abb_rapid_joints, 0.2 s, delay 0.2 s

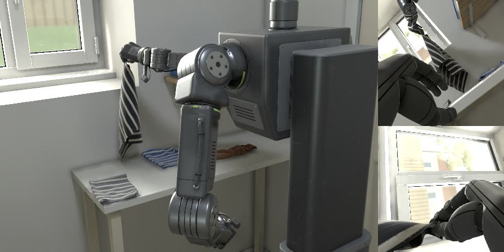R joints 77 -4 -71 53 162 36 -143, 762 101 1230, 91 -18 -38, 38 71 59, 0, tips 10 36 104, 17 40 105, 1 40 107, -10 38 102, -23 40 92. L joints -20 21 -46 86 -126 -58 136, 338 91 817, 86 -9 -50, -49 5 -87, 26, tips 12 -20 104, 17 -58 105, 3 -58 105, -11 -59 102, -23 -60 92. Torso joints 824. Base. Camera -655 707 1420, 82 -50 -29, -53 -85 -3
T_ROB_R: MoveAbsJ [77.0,-3.8,-71.2,52.8,161.9,36.4,-143.4], vmax, fine, tool0;
T_ROB_R: g_MoveTo 0.0;
T_ROB_R: Set_thumb [9.8,36.1,104.3];
T_ROB_R: Set_index [17.3,39.7,104.7];
T_ROB_R: Set_middle [1.5,40.5,106.7];
T_ROB_R: Set_ring [-10.0,38.1,102.4];
T_ROB_R: Set_little [-22.7,39.6,91.8];
T_ROB_L: MoveAbsJ [-19.7,21.0,-46.2,86.3,-126.0,-57.7,136.1], vmax, fine, tool0;
T_ROB_L: g_MoveTo 25.5;
T_ROB_L: Set_thumb [12.1,-20.3,104.3];
T_ROB_L: Set_index [17.4,-58.4,105.2];
T_ROB_L: Set_middle [3.2,-58.4,105.4];
T_ROB_L: Set_ring [-11.0,-59.2,101.9];
T_ROB_L: Set_little [-23.3,-60.1,91.8];
Set_torso [824.0];
Set_base [0.0,0.0,0.0];

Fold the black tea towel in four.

T_ROB_R: MoveAbsJ [78.1,-4.5,-72.7,49.8,161.9,34.4,-141.5], vmax, fine, tool0;
T_ROB_R: Set_thumb [15.4,58.5,93.9];
T_ROB_R: Set_index [15.5,26.7,98.9];
T_ROB_R: Set_middle [3.8,31.6,101.9];
T_ROB_R: Set_ring [-10.0,38.2,102.5];
T_ROB_R: Set_little [-22.7,40.3,91.8];
T_ROB_L: MoveAbsJ [-19.6,21.0,-46.2,85.9,-126.1,-57.9,136.3], vmax, fine, tool0;
T_ROB_L: g_MoveTo 25.7;
T_ROB_L: Set_thumb [12.2,-20.2,104.4];
T_ROB_L: Set_index [17.4,-58.5,105.2];
T_ROB_L: Set_middle [3.3,-58.5,105.4];
T_ROB_L: Set_ring [-10.9,-59.2,101.9];
T_ROB_L: Set_little [-23.2,-59.4,91.8];
Set_torso [825.3];
Set_base [-0.2,0.0,0.0];
